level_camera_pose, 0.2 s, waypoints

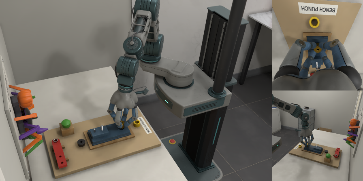R -33 865 922, -8 99 -11, -32 -13 -94, 19, tips 0 -19 157, 19 0 157, 0 20 157, -19 0 157. Base. Camera 939, 2 60 80, 100 -3 0
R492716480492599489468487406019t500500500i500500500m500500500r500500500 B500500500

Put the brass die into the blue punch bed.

R492717480492599488468486406004t500514493i479500489m500478488r522500488
